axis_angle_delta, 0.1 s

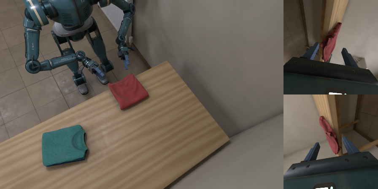R 454 -23 838, 92 30 -24, -25 0 -97, 76. L 459 175 837, 93 -27 -23, 24 0 97, 76. Base. Camera 1134 -245 2010, -33 30 -90, 53 84 8

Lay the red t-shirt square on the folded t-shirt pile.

right position: -0.1 1.5 -1.0; rotation: -0.23 0.00 -0.97 7.7
left position: -0.1 -1.1 -1.0; rotation: 0.19 0.05 0.98 7.4
